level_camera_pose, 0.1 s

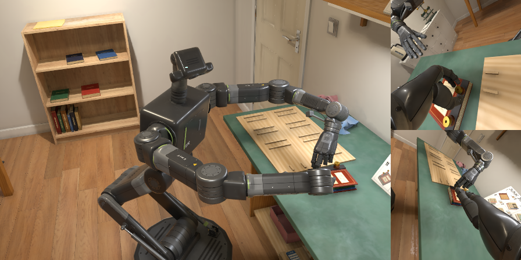R 352 844 924, 7 99 15, 39 -17 91, 29, tips 57 103 75, 27 141 101, 5 153 102, -18 144 98, -40 120 88. L 446 892 1168, 0 100 -1, 57 0 82, 28, tips 15 -25 124, 24 -68 125, 6 -68 125, -10 -40 66, -21 -39 60. Base. Camera 955, -3 51 86, 100 6 0
R588711481507599515539483591029t500500500i500500500m500500500r500500500l500500500 L612723542500600499557500582028t500500500i500500500m500500500r500500500l500500500 B500500500

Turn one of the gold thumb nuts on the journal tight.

R590718486i500502497l499502497 Lt500499499i500499500r500499499
